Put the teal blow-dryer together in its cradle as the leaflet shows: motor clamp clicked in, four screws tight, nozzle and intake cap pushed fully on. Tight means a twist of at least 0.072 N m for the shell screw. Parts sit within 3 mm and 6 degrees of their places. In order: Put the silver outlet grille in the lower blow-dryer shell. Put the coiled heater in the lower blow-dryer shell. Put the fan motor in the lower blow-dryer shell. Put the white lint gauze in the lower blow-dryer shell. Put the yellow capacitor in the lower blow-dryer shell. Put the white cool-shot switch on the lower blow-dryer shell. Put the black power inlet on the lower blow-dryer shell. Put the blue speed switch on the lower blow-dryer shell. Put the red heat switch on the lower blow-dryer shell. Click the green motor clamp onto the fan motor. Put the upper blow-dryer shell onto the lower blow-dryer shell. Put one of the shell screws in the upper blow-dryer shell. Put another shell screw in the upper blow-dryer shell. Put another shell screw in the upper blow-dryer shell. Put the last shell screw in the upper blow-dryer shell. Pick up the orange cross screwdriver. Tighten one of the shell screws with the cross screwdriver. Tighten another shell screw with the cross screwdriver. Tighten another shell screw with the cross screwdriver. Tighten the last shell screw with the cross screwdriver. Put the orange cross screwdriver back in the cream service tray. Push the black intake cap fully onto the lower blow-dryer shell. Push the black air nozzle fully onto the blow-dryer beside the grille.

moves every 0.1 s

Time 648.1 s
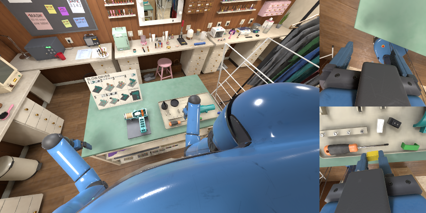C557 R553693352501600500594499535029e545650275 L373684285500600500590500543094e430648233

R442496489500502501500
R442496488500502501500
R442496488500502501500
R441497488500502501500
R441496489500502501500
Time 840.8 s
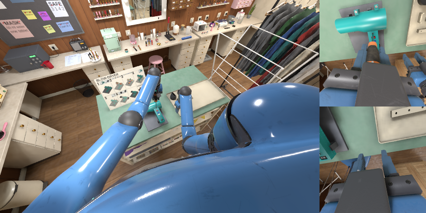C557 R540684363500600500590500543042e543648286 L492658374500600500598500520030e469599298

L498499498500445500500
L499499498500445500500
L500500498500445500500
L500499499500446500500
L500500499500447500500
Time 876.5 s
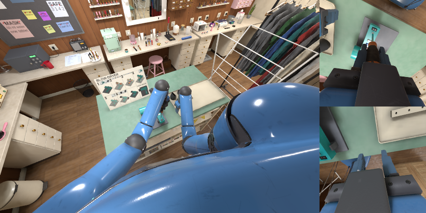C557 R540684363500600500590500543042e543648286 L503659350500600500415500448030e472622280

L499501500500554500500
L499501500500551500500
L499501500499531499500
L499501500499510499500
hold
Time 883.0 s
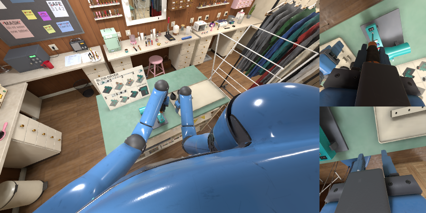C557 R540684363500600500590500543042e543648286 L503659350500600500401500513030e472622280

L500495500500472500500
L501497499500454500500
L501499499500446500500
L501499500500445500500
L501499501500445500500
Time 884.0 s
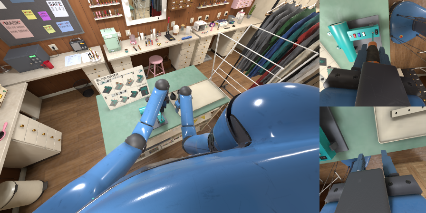C557 R540684363500600500590500543042e543648286 L503658351500600500517500402030e473622280

L500499501500445500500
L499500500500445500500
L499500500500445500500
L499500500500445500500
L499499500500445500500
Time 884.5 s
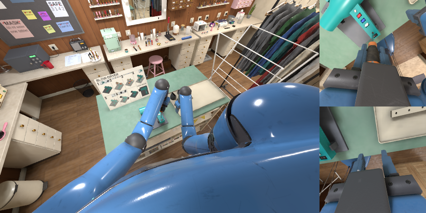C557 R540684363500600500590500543042e543648286 L503658351500600500594501467030e473621280

L499499500500445499500
L499499500500446499500
L499500500500446500500
L499500499500445500500
L500499499500445500500
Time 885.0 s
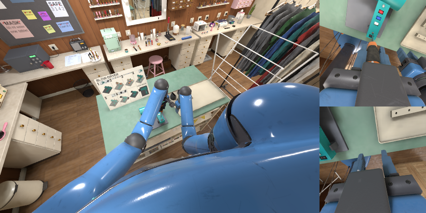C557 R540684363500600500590500543042e543648286 L502658351500600500568500574030e472622280

L500499499500445500500
L500500499500447500500
L499503499500452500500
L499504499500464500500
L500503499500500500500
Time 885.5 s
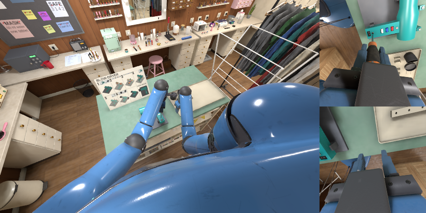C557 R540684363500600500590500543042e543648286 L502659351500600500493500600030e472622280

L500501500500537500500
L500501501500552500500
L501501501500554500500
L501501501500554500500
L501501500500554500500
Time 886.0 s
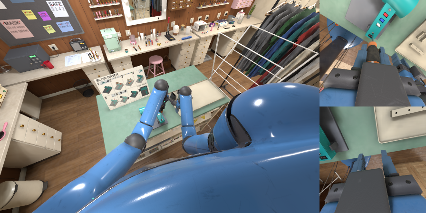C557 R540684363500600500590500543042e543648287 L502659351500600500573500568030e472622280

L501501500500554500500
L501501500500555500500
L501501500500555500500
L501501500500554500500
L501501499500554500500
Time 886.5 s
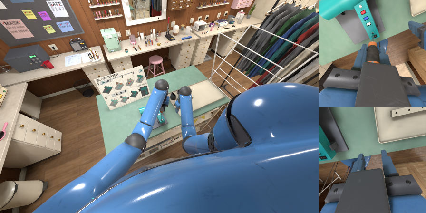C557 R540684363500600500590500543042e543648287 L503659351500600500596500471030e472622280

L501501499500554500500
L501501499500554500500
L501501499500554500500
L500501499500555500500
L500501499500555500500
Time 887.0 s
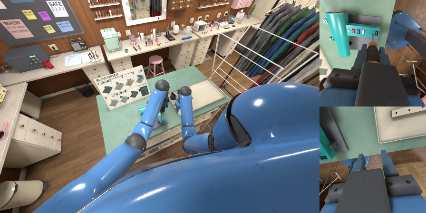C557 R540684363500600500590500543042e543648287 L503659351500600500523501403030e472622280

L500501499500554500500
L500501499500554500500
L499501499500554500500
L499501499500554500500
L499501499500554500500
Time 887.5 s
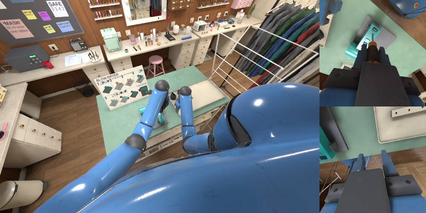C557 R540684363500600500590500543042e543648286 L503659350500600500427500431030e472622280

L499501499500554500500
L499501500500554500500
L499501500500551500500
L499501500500531500500
L499501500500510500500
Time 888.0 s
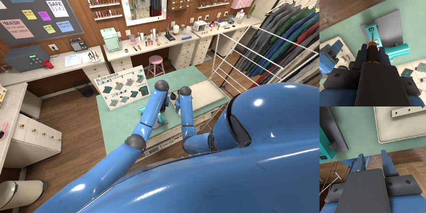C557 R540684363500600500590500543042e543648287 L503659350500600501401500513030e472622280

hold
hold
L500498500500496500500
L500496500500490500500
L501496500500472500500
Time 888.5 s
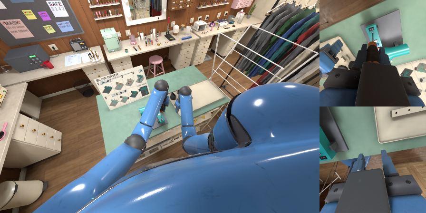C557 R540684363500600500590500543042e543648286 L503659350500600500400500508030e472622279

L501497499500454500500
L501498499500446500500
L501499500500446500500
L501500501499446500500
L501500501500445500500
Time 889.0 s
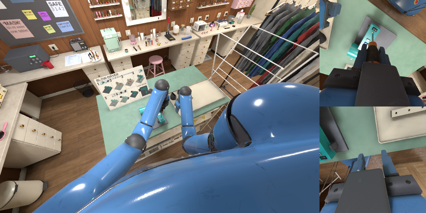C557 R540684363500600500590500543042e543648287 L503658350500600500438500422030e472622280

L500499501500445500500
L500499500500445500500
L500499500500445500500
L500500500500446500500
L500500501500446500500
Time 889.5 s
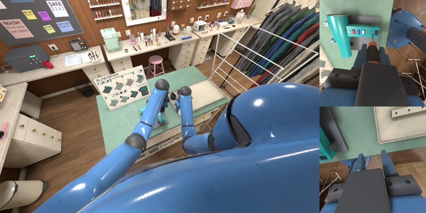C557 R540684363500600500590500543042e543648286 L503658351500600500538500407030e472622280

L500499501500445500500
L499499501500445500500
L499499500500445500500
L499500500500445500500
L499500500500445500500
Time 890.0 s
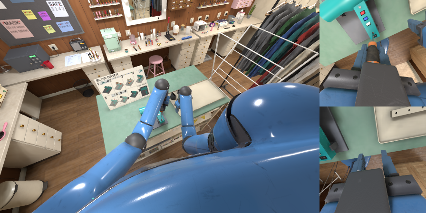C557 R540684363500600500590500543042e543648286 L503658351500600500599500488030e472621280

L499499500500445500500
L499499499500445499500
L499500499500445499500
L499500499500445500500
L499499499500446500500
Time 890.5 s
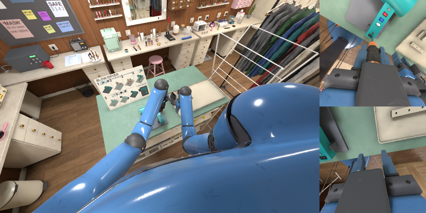C557 R540684363500600500590500543042e543648286 L502658351500600500559500581030e472622280

L500499499500447500500
L500502499500452500500
L500505499500465500500
L500504499500500500500
L500501500500536500500
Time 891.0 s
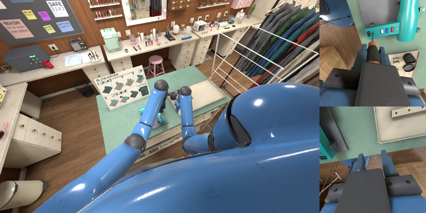C557 R540684363500600500590500543042e543648286 L502659351500600500501500600030e472622280

L500501501500552500500
L501501501500554500500
L501501501500554500500
L501501500500555500500
L501501500500555500500
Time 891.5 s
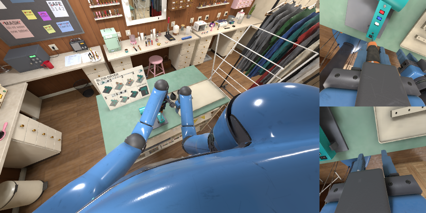C557 R540684363500600500590500543042e543648286 L503659351500600500586500552030e472622280

L501501500500554500500
L501501500500554500500
L501501500500555500500
L501501499500555500500
L501501499500554500500
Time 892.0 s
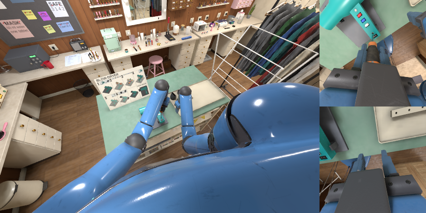C557 R540684363500600500590500543042e543648287 L503659351500600501588500452030e472622280

L501501499500554500500
L501501499500555500500
L500501499500555500500
L500501499500554500500
L500501499500554500500
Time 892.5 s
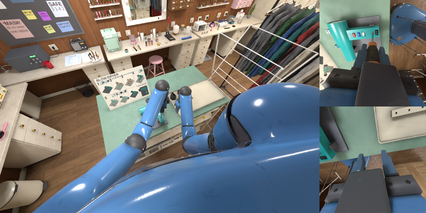C557 R540684363500600500590500543042e543648287 L503659351500600501503501400030e472622280

L500501499500555500500
L499501499500554500500
L499501499500554500500
L499501499499554500500
L499501500499554500500
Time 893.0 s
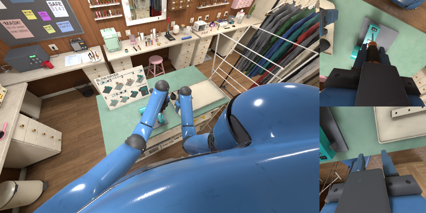C557 R540684363500600500590500543042e543648286 L503660350500600501415500448030e472622280

L499501500500554500500
L499501499500551499500
L499501499500531499500
L500501500500510500500
hold
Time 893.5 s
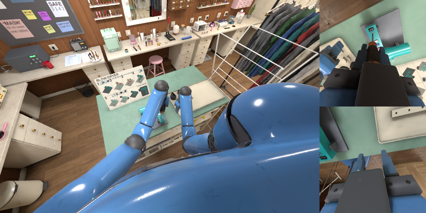C557 R540684363500600500590500543042e543648286 L503660350500600501401500514030e472623279

hold
L500498500500497500500
L500496500500490500500
L500496500500474500500
L501497499500458500500
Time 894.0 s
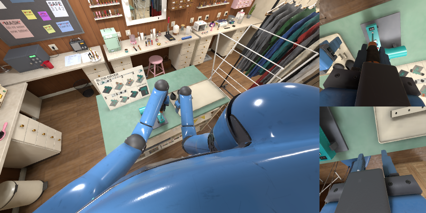C557 R540684363500600500590500543042e543648286 L503659350500600500400500495030e472622279

L501498499500451500500
L501499500500450500500
L501500500500450500500
L501499501500450500500
L500499501500450500500
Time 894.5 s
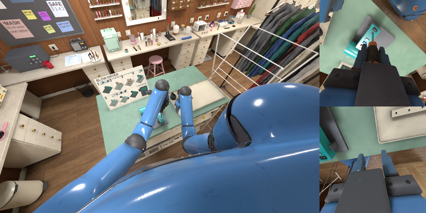C557 R540684363500600500590500543042e543648286 L503658350500600500447500415030e472622280

L500499500500450500500
L500500500500450500500
L500500500500451500500
L500499501500451500500
L500499501500450500500
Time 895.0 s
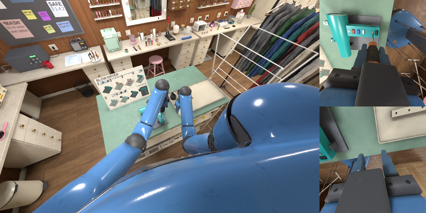C557 R540684363500600500590500543042e543648286 L503658351500600500539500408030e473622280

L500499501500450500500
L499500500500450500500
L499500500500450500500
L499500500500451500500
L500502500500455499500
